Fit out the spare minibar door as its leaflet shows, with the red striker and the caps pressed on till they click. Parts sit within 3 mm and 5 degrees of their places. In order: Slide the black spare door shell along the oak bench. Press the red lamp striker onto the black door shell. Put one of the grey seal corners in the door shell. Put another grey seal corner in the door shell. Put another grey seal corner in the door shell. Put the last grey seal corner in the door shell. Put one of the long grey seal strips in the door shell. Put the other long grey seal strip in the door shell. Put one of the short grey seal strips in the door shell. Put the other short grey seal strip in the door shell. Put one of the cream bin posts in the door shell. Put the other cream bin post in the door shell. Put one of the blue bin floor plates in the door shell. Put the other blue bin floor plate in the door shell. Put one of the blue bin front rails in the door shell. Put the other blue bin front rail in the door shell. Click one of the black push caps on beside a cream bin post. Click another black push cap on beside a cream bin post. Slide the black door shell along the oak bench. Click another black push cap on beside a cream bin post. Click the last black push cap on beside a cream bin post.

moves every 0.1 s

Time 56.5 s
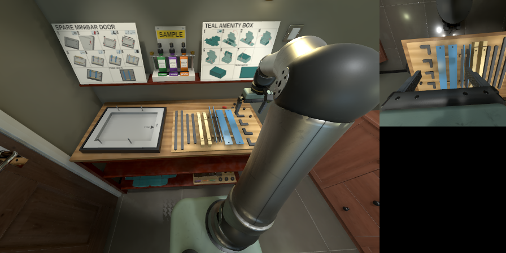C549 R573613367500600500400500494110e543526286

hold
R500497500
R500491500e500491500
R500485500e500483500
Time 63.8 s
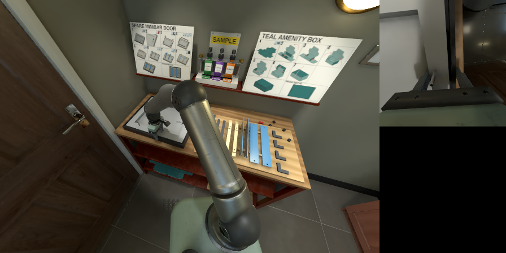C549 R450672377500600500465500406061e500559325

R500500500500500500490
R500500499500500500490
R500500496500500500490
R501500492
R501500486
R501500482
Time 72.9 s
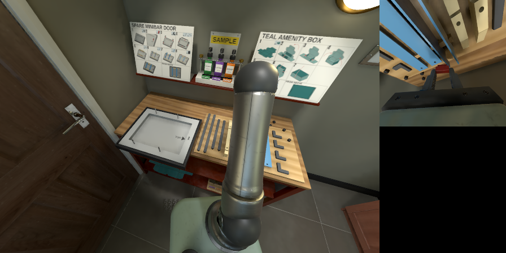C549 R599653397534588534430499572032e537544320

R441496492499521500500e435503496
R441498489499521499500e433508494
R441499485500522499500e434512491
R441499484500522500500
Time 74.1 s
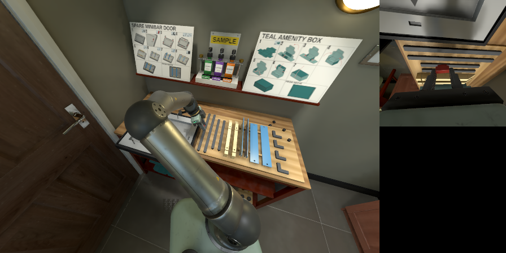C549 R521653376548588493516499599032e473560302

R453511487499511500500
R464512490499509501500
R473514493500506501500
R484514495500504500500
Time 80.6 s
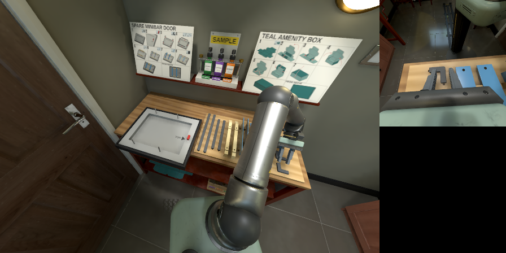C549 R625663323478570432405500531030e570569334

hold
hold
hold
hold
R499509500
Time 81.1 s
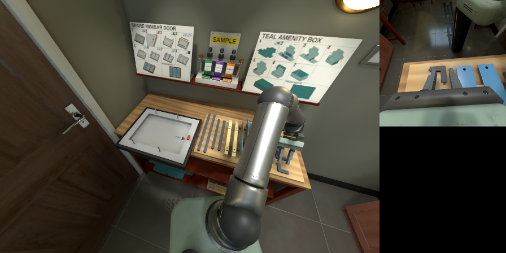C549 R625663324478570432405500531030e571569334

R499517500
R500519500
R500515500
R500511500
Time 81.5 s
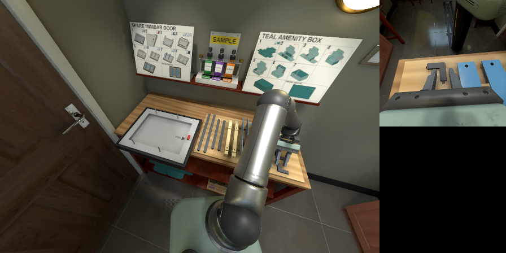C549 R625670324478570432405500531030e572573336

R500507500500500500493
R500504500
hold
hold
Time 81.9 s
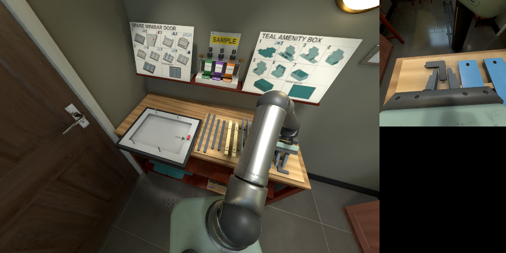C549 R625672324478570432405500531023e573575336

R500500500500500500477
hold
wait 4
R500499500
R500493500
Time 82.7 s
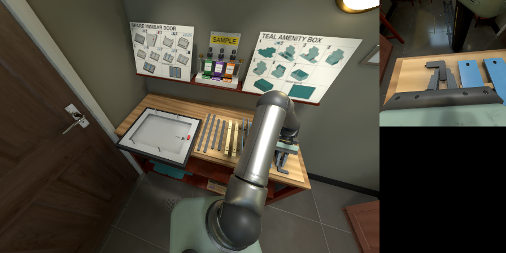C549 R625672324478570432405500531016e573574336

R500486501
R497478502
R492472504500501500500e487484496
R479467511500503500500
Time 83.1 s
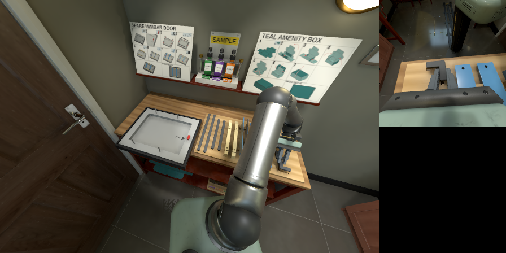C549 R623665324478570432405500531016e569569334

R465466520499506500500
R454472525499508500500
R447480529500509501500
R444486531500511501500
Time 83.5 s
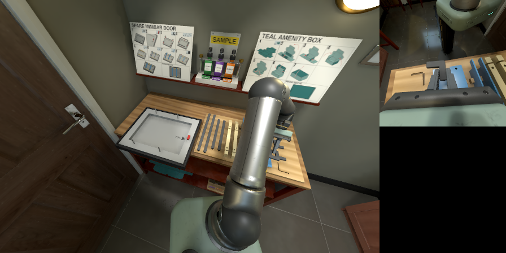C549 R604651335471570435409500541016e558560332

R443490532500512500500
R442494533500512500500
R442496533500513501500e476498503
R442499533500514501500
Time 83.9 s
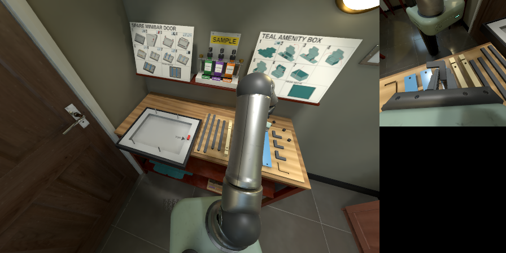C549 R578647350459570441418500557016e547557332

R442500533500514500500
R442500533500514500500
R442500534500514501500
R442501534500515501500
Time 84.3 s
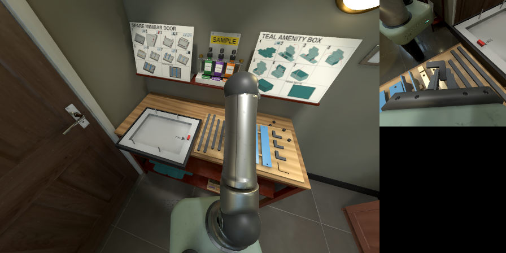C549 R552647364448570451431500573016e538557333

R442501533500515500500
R442501534501515500500e478502500
R442501535501516501500e478503500
R443500535500516501500
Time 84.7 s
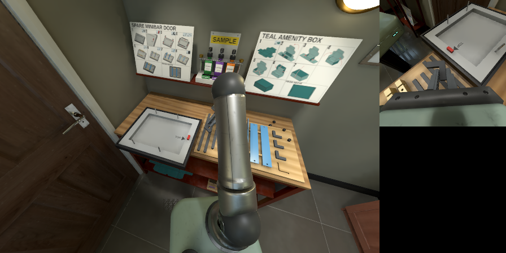C549 R527647379438570464450500586016e528557333

R443500535500516500500
R442501535501515500500
R442501535501515500500
R443501535501516500500
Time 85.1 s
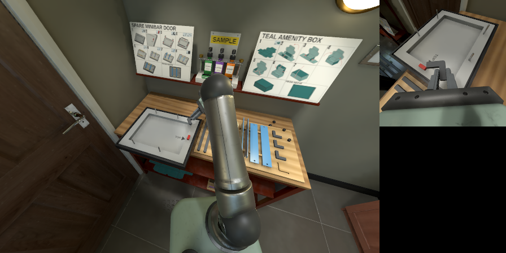C549 R501647394432570478470501595016e520559333

R444501535501516500500e477508501
R444501535501515500500e476511502
R443501535500514500500e477513502
R444500535500514500500e478515503
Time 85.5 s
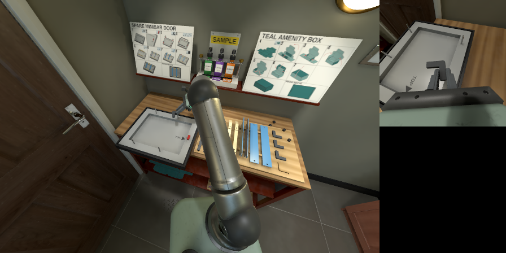C549 R476647409429570493492501600016e510564333

R444502535501514500500e477518503
R444503535501514501500e477522504
R444503535501513501500
R444506535501512500500
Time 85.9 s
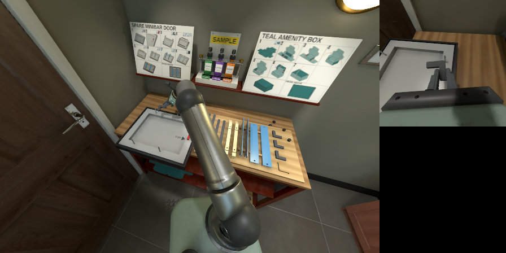C549 R451648424429570508511501599016e500574336

R446509533501511500500
R451513531501510501500
R458516527501509501500
R467519521501506500500
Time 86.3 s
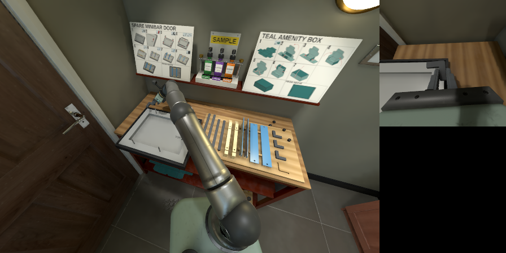C549 R429653437431570518525501597016e493593341

R477521514501504500500
R489519509
R496514504
R499508502500501501500
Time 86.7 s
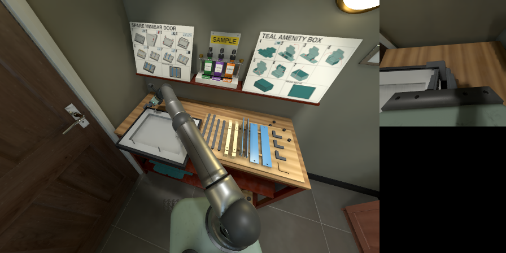C549 R423660441431570521529500596016e494608344

R500503501
hold
hold
hold
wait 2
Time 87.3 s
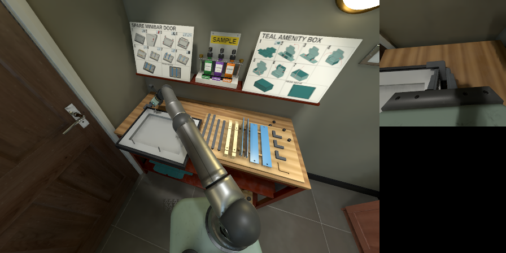C549 R423661441431569521529500596016e494609345

R499504498500501500500
R498508495500502500500
R498506496
R499504498
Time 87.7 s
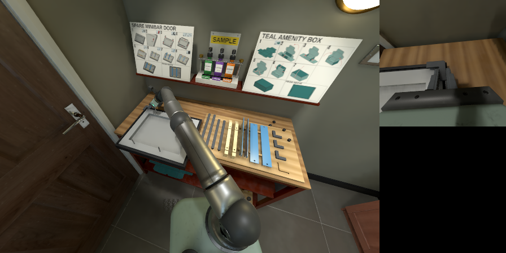C549 R422663440431569522531500595016e492605343

R500503500
R500503500
R501503500
R500503500
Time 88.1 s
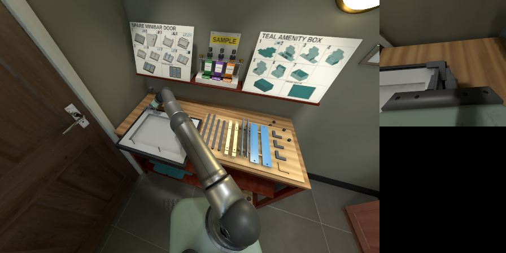C549 R422665440431569522531500595016e492606343

R500504500
R500504500
hold
hold
R500500500500500500510
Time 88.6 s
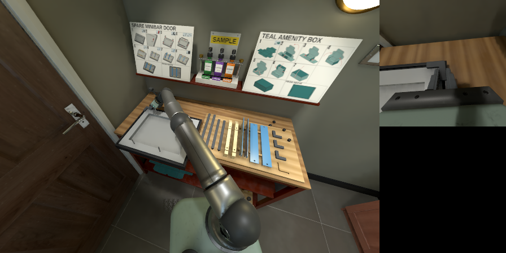C549 R422666440431569522531500595016e492607343

R500500500500500500509
hold
hold
R500498500
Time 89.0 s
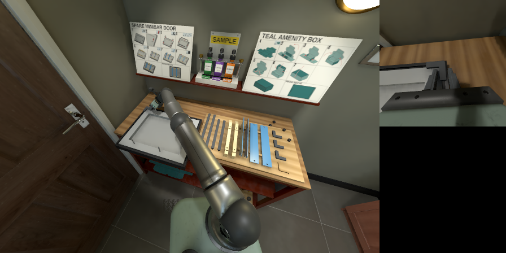C549 R422666440431569522531500595025e492607343

R501488499
R504477498500500499500
R516468492500498498500
R531467485499495498500e501451487
